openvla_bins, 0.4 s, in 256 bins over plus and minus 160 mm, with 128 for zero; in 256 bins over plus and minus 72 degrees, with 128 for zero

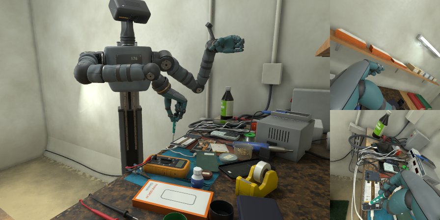R 39 33 871, 2 96 29, 87 -16 47, 2, tips 14 37 124, 24 56 126, 6 53 125, -10 42 60, -21 40 55. L 249 -271 885, -39 43 -81, -86 13 49, 96, tips 15 12 123, 21 -106 124, 4 -106 125, -13 -107 122, -28 -104 102. Camera 342, -1 -98 -22

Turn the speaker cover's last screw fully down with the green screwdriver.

128 123 127 128 128 128 0 129 128 128 128 128 128 128 128 128 127 128 127 128 128 128 128 128 128 128 128 128 255 128 128 128 128 128 128 128 128 128 128 128 128 128 128 128
